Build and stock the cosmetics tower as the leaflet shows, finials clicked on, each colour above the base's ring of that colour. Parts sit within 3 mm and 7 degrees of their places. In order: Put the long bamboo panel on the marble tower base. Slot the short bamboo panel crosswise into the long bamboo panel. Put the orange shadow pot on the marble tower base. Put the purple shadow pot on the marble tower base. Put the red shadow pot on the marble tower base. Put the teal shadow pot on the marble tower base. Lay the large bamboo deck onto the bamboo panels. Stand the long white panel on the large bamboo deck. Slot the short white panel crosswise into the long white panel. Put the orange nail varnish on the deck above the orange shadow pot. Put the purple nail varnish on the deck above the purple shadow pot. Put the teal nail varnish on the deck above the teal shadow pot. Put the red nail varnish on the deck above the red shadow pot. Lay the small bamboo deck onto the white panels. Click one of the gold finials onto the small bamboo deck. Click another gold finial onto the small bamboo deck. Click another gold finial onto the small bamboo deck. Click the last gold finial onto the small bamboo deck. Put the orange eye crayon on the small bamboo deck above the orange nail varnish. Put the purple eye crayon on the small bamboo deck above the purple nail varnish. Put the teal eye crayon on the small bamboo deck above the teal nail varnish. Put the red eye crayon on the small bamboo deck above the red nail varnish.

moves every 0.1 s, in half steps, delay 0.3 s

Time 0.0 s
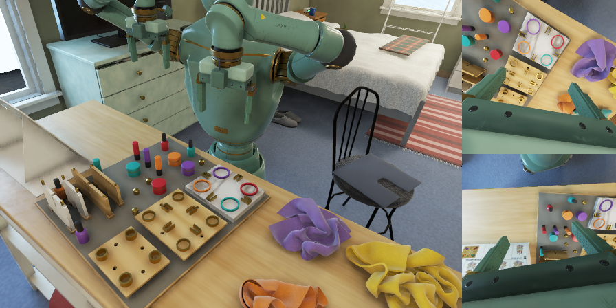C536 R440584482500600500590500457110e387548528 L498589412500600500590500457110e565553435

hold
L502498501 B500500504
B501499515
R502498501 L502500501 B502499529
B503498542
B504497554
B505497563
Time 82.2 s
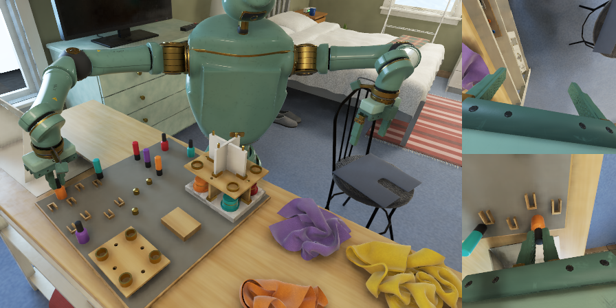C536 R385646408483598511443499418013e386584474 L606618439500600500588500547110e644574501

R568442508
R591450511
R602462513
R607468513
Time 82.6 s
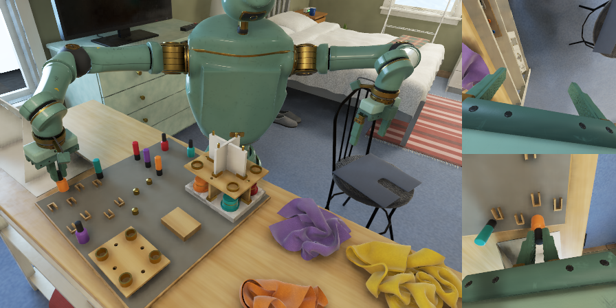C536 R390637409483598510443499418013e386581475 L605618439500600500588500547110e644574501

R609470514
R609472514
R609474514
R611476514
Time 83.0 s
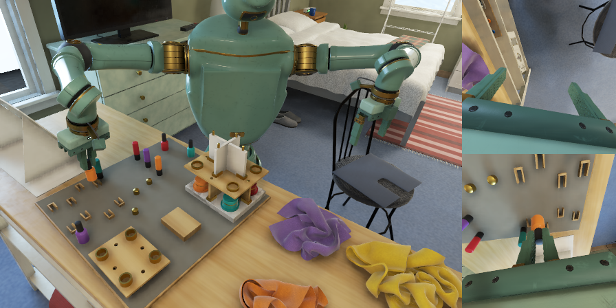C536 R411629411483598511443499418013e389577471 L605618439500600500588500547110e644574501

R611474514
R609474514
R609476514
R609478514
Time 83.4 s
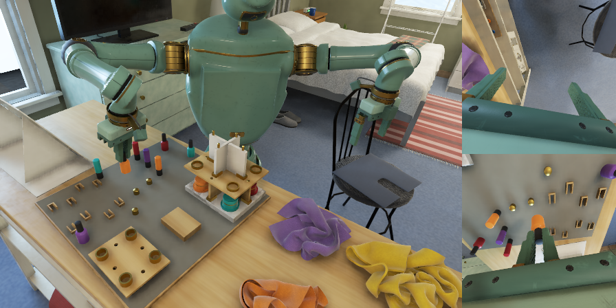C536 R435624414483598511443499418013e396574464 L605618439500600500588500547110e644574501

R609478514
R609480514
R604486514
R584498510
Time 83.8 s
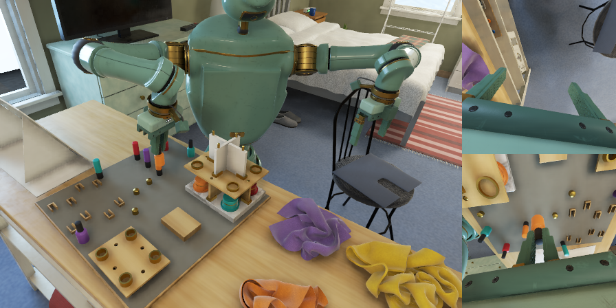C536 R458618417483598511443499418013e408570455 L605618439500600500588500547110e644574501

R560506507
R531506504
hold
R501500503498500499500
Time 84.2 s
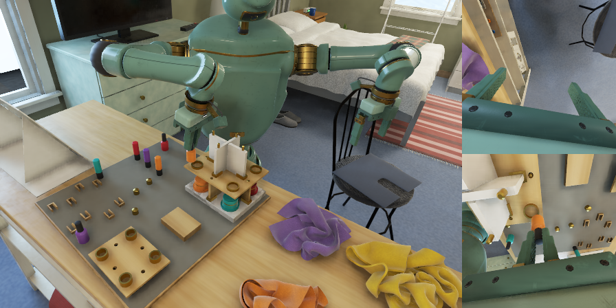C536 R478617419483598511443499418013e422569447 L606619439500600500588500547110e644574501

hold
hold
R498508499
R497516501
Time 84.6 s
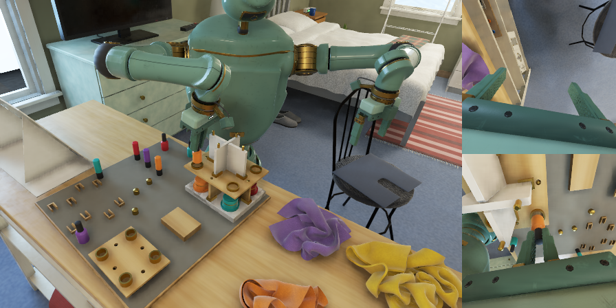C536 R481617419483598511443499418013e425570445 L605618439500600500588500547110e644574501

R499516502
R500510500
R502508501
R499510502
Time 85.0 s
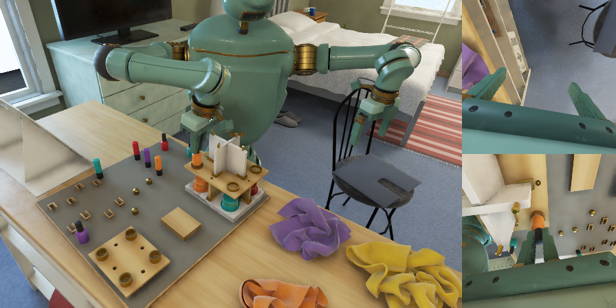C536 R480620419483598511442499418013e425571445 L606618439500600500588500547110e644574501

hold
hold
hold
R499500502500500500517
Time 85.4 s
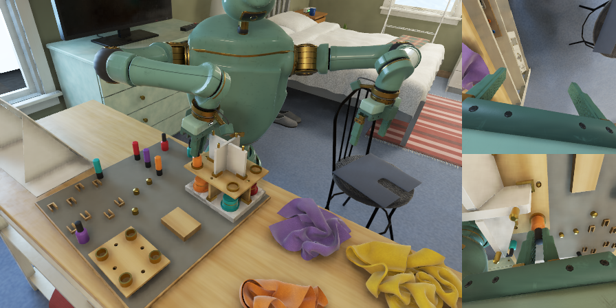C536 R481622419483598511443499418013e425572445 L606618439500600500588500547110e644574501

hold
hold
hold
hold
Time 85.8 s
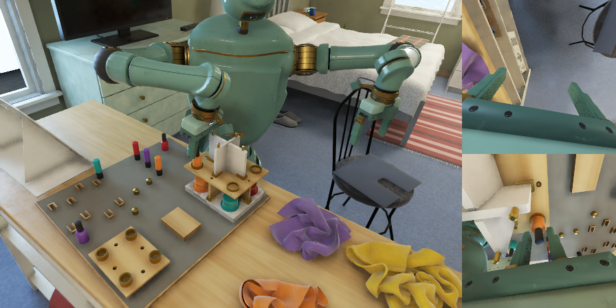C536 R481622419483598511443499418030e425572445 L606618439500600500588500547110e644574501

R500486500
R500470500
R495458496498500499500
R489456491499502497500
R470464479497506497500
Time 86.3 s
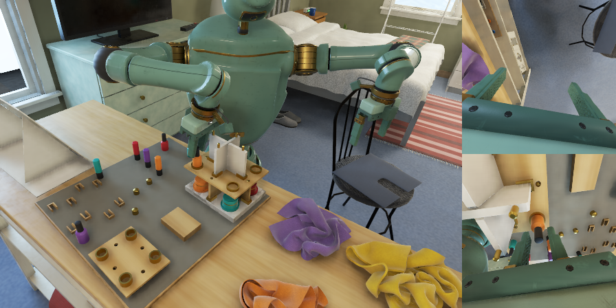C536 R480620419483598511443499418030e425572445 L605618439500600500588500547110e644574501

R450478465494508493500
R433496452490510492500
R425510446490510492500
R420522442489512489500
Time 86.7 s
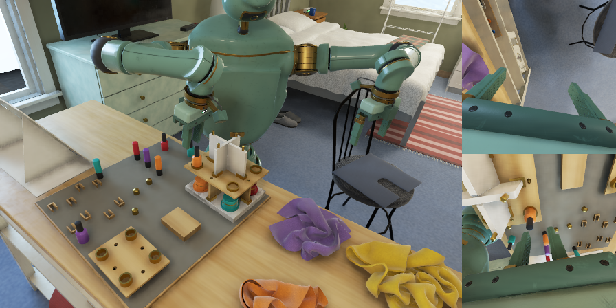C536 R476612416486599509440499420030e423567447 L606618439500600500588500547110e644574501

R417528439489514489500
R415532438489514489500
R415534438487512488500
R415534438487512488500
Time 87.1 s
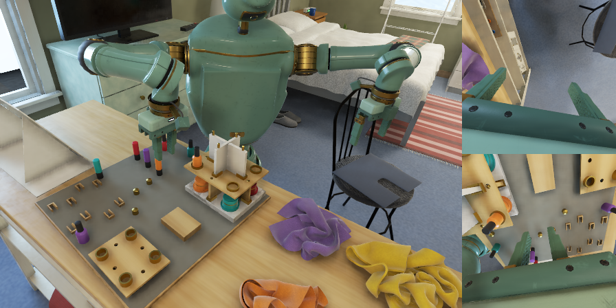C536 R460615403494600503434498425030e413570451 L606618439500600500588500547110e644574501

R413534437487512488500
R419534439489512491500
R424532443489512491500
R432530449489512491500
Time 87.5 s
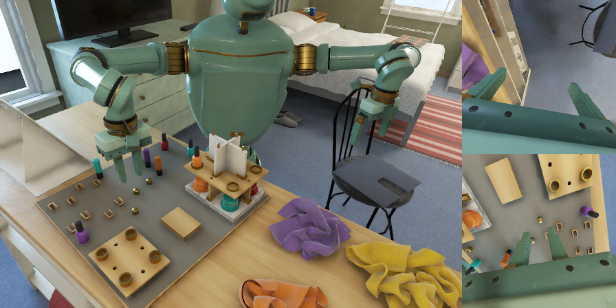C536 R441622390503600495427499432030e405577455 L605618439500600500588500547110e644574501

R439530454490510492500
R447526459491508494500
R457524468493506495500
R469522475495504496500
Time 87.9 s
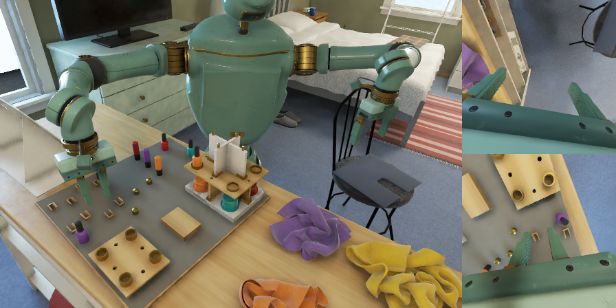C536 R427629379509599489421500438030e403582455 L606618439500600500588500547110e644574501

R479522483494504498500
R489514489
hold
R500498500500500500500
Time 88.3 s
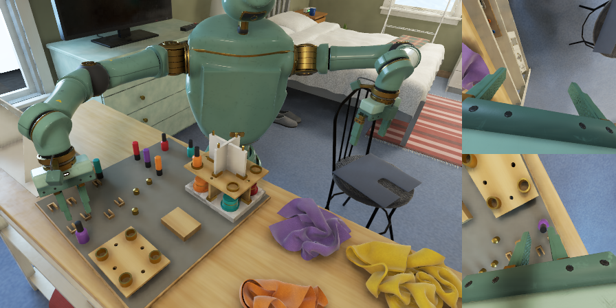C536 R416635372512598484418501442030e406586453 L605618439500600500588500547110e644574501

hold
hold
R502512501
R502526501
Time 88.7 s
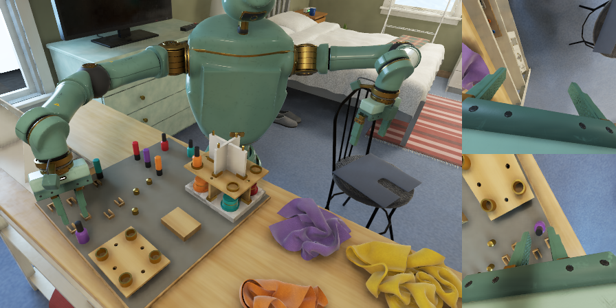C536 R415637371512598483418500443030e406587453 L606618439500600500588500547110e644574501

R500538500
R499538502
R499526502
R499512502500500500470
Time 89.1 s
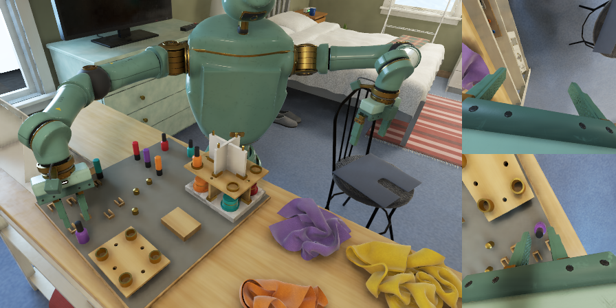C536 R415640370512598483418500443030e406589452 L606618439500600500588500547110e644574501

hold
R502500501
hold
hold
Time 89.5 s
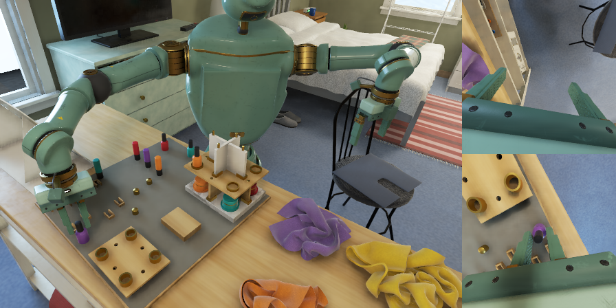C536 R415645371512598483418500443014e406592453 L605618439500600500588500547110e644574501

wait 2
R499480502
R503458503
R517440516500494500500
R535432531500488500500
R551432544500482500500
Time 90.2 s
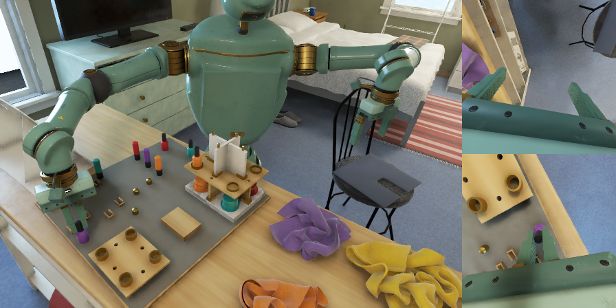C536 R415644371512598483418500443013e406591453 L605619439500600500588500547110e644574501

R564438554500476500500
R571444559503474499500
R572448561503472499500
R574452562503472499500
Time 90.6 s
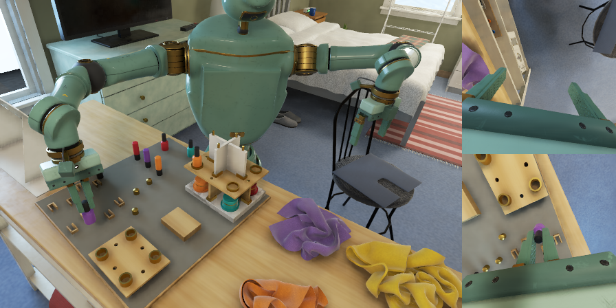C536 R422631376513598483423499437013e402585456 L605618439500600500588500547110e644574501

R576452563501472498500
R576452563501472498500
R575452565501472498500
R577454566502472501500
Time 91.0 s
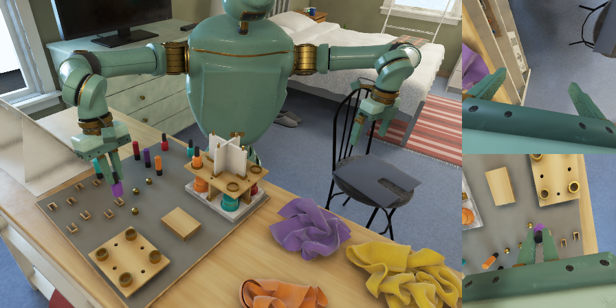C536 R438620389516598486437499423013e398580460 L605618439500600500588500547110e644574501

R576454563502472501500
R577454561503472499500
R576452563501472498500
R577454566501472498500
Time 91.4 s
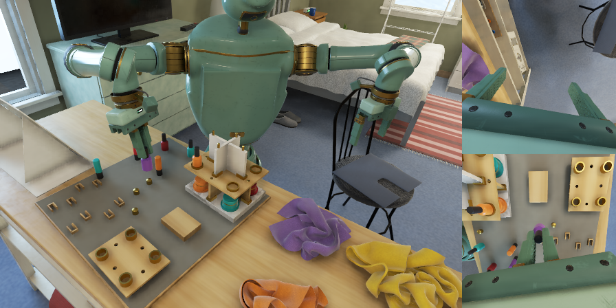C536 R454610402518598489454499411013e398576461 L605618439500600500588500547110e644574501

R577454566501472498500
R577460566502470501500
R580464564500470500500e545482473
R581480567501470498500
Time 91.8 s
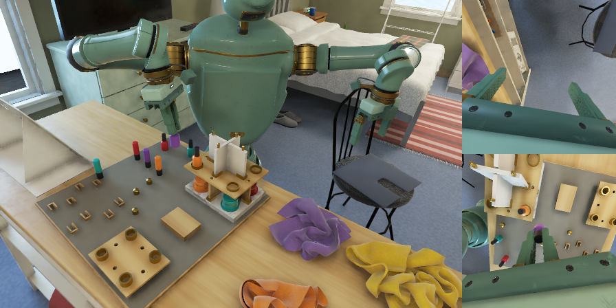C536 R470600415520598493473499404013e403570458 L605618439500600500588500547110e644574501

R579500566503472499500
R566536557503476499500
R548568541501482498500
R526586521501490498500
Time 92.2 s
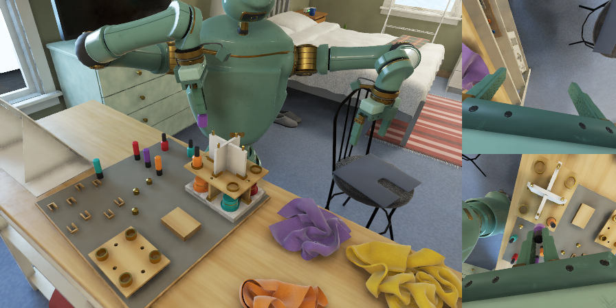C536 R487593429521598498495499400013e412566453 L606619439500600500588500547110e644575501

R508586507
R500570504
R499550502
R499526502
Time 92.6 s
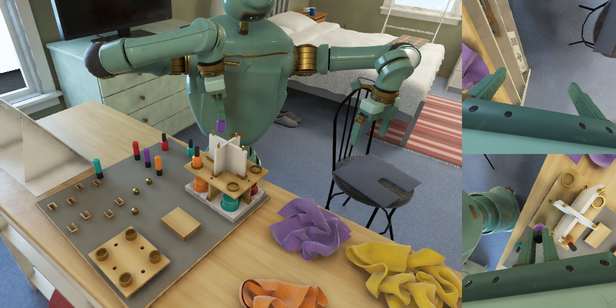C536 R498606437520598501508499400013e418573448 L606618439500600500588500547110e644575501

hold
hold
hold
R500508500
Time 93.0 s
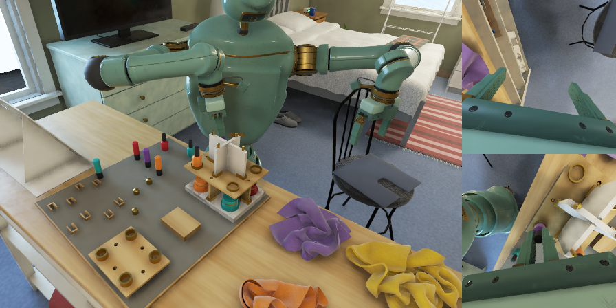C536 R498617438521598501508500400013e416579447 L606618439500600500588500547110e644575501

R500518500
R499516502
R500510500
R500508500
R499508502
